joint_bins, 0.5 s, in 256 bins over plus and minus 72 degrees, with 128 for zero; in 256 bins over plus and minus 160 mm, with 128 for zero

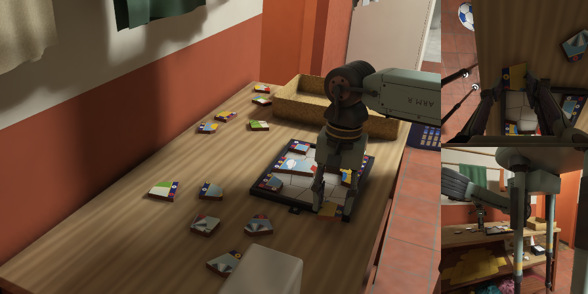R joints -94 108 79 134 69 85 -111, 531 129 64, 0 -1 -100, 94 -34 0, 43. Torso joints 554. Base. Camera 697 853 560, 7 -88 -47, -100 -8 0

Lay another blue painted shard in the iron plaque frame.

128 128 128 128 128 128 128 80 128 112 65 122
